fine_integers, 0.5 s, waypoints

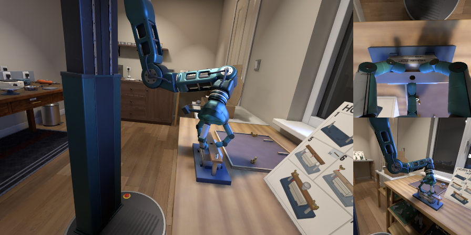R 419 -69 61, -2 0 -100, 25 97 -1, 37, tips 0 -24 135, 22 13 135, -27 16 135. Base. Camera 463 -604 309, -28 92 -29, 94 32 9
41894,-6886,6113,-3993,-31012,57,3715,0,-2404,13545,2202,1271,13527,-2698,1558,13521,0,0,0

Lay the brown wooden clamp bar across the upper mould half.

41938,-6874,7898,-4010,-30969,76,5191,0,-3302,13750,2862,1664,13742,-3091,1769,14044,3,0,-2
